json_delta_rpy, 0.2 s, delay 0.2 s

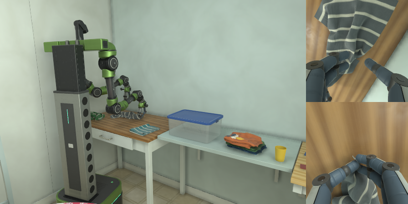R 493 -307 827, -7 3 -100, -92 38 7, 0, tips 0 -5 141, 12 6 144, -12 6 144. L 647 -62 950, -8 1 -100, 100 -1 -8, 28, tips 0 23 146, 12 -22 147, -12 -22 147. Base. Camera -1444 -1243 1400, 90 38 -20, 38 -92 -2

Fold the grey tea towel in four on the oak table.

{"left": {"position": {"x": 1.6, "y": -22.1, "z": -15.4}, "rotation": {"roll": 0.2, "pitch": -0.5, "yaw": -1.6}, "grip": 0.20, "thumb": {"thumb_x": 0.0, "thumb_y": -0.9, "thumb_z": -0.2}, "index": {"index_x": 0.0, "index_y": 1.1, "index_z": 0.0}, "middle": {"middle_x": 0.0, "middle_y": 1.3, "middle_z": -0.4}}}
